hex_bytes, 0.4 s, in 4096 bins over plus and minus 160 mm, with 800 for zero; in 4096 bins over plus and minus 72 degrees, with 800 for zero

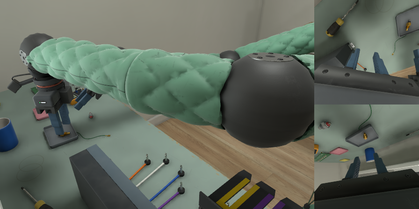R -296 447 770, -74 66 -14, 19 0 -98, 38. L -280 401 573, 0 100 0, 6 0 100, 38. Camera 582, -3 52 85, 100 5 0

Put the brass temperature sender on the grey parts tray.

7FF7FA7F3800800800A74803804803800800800A89
